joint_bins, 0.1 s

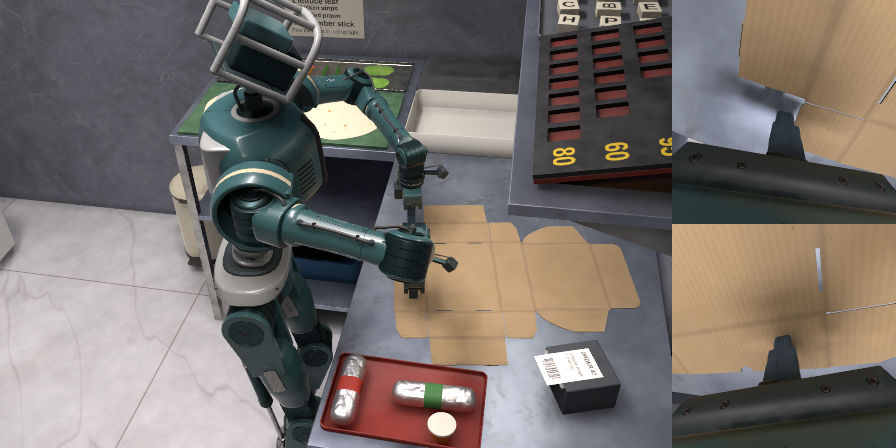R joints 91 27 -125 113 -104 47 -91, 355 -66 894, 0 18 -98, 0 -98 -18, 0. L joints 55 55 -83 117 61 -83 66, 358 227 892, 0 5 -100, 4 -100 -5, 0. Torso joints 493. Base. Camera 314 -1338 2128, -8 78 -62, 100 5 -6

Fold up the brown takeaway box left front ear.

128 128 128 128 128 128 128 1 130 124 129 123 136 124 126 2 128 128 128 128
